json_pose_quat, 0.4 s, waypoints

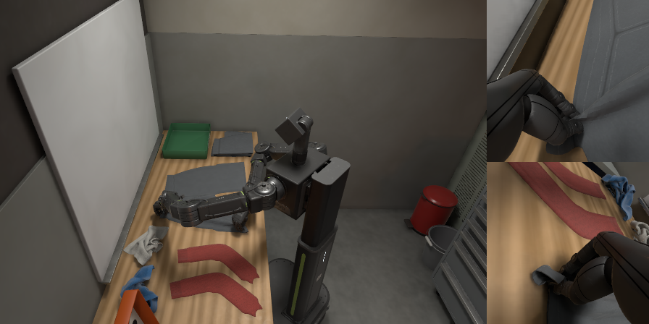R 212 190 19, 0 0 -100, -3 100 0, 0, tips 13 29 104, 18 40 105, 4 42 106, -11 38 102, -24 40 92. L 588 380 16, 0 0 -100, -100 5 0, 0, tips 14 -26 104, 18 -39 105, 4 -37 105, -11 -38 102, -24 -40 92. Base. Camera -520 1038 1254, 53 -61 -59, -75 -66 2
{"right": {"position": [0.212, 0.190, 0.019], "rotation": [0.000, 0.017, -1.000, -0.001], "gripper": 0.000, "thumb": [0.013, 0.029, 0.104], "index": [0.018, 0.040, 0.105], "middle": [0.004, 0.042, 0.106], "ring": [-0.011, 0.038, 0.102], "little": [-0.024, 0.040, 0.092]}, "left": {"position": [0.588, 0.380, 0.016], "rotation": [0.001, 0.690, -0.724, 0.000], "gripper": 0.000, "thumb": [0.014, -0.026, 0.104], "index": [0.018, -0.039, 0.105], "middle": [0.004, -0.037, 0.105], "ring": [-0.011, -0.038, 0.102], "little": [-0.024, -0.040, 0.092]}, "base": [0.000, 0.000, 0.000]}

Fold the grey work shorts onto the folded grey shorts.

{"right": {"position": [0.226, 0.175, 0.069], "rotation": [0.001, 0.016, -1.000, -0.002], "thumb": [0.018, 0.068, 0.081], "index": [0.014, 0.018, 0.092], "middle": [0.004, 0.028, 0.098]}, "left": {"position": [0.588, 0.372, 0.046], "rotation": [0.000, 0.690, -0.723, 0.000], "gripper": 0.001, "thumb": [0.019, -0.066, 0.081], "index": [0.014, -0.017, 0.091], "middle": [0.005, -0.027, 0.098], "ring": [-0.011, -0.038, 0.103]}, "base": [0.000, 0.000, -0.001]}
